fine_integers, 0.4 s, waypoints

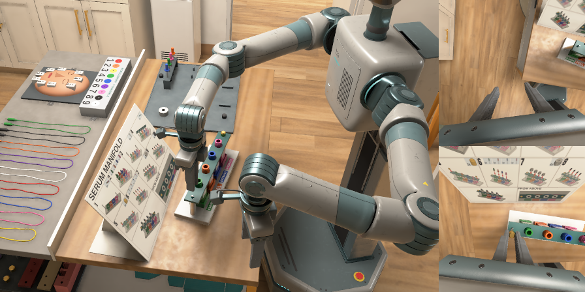R 650 196 167, 0 0 -100, -49 -87 0, 17. L 554 520 277, 0 0 -100, 0 -100 0, 71. Base. Camera 754 1086 1181, -15 -71 -69, -98 19 2
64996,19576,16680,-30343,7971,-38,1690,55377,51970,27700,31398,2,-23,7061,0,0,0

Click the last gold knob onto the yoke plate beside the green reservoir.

64950,19587,14634,-30345,7969,-34,0,55376,51964,27704,31406,-1,-18,7061,6,1,1
